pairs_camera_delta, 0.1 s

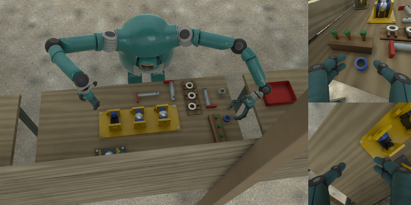R -365 3 1546, -3 48 87, 84 49 -24, 66, tips 0 -42 146, 12 41 147, -12 41 147. L 488 64 1688, -73 62 29, -37 -72 59, 65, tips 0 42 146, 12 -41 146, -12 -41 147. Base. Camera 1558, 2 -49 -87

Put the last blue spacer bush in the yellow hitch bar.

R: position x=+0 y=+0 z=+0 grip=+1 thumb thumb_x=+0 thumb_y=+0 thumb_z=+0 index index_x=+0 index_y=+0 index_z=+0 middle middle_x=+0 middle_y=+1 middle_z=+0 | L: position x=-6 y=+8 z=+7 rotation rx=+0.0 ry=+0.1 rz=+0.0 grip=+1 thumb thumb_x=+0 thumb_y=+0 thumb_z=+0 middle middle_x=+0 middle_y=+0 middle_z=+0 | base forward=+0 left=+0 turn_left=+0.0
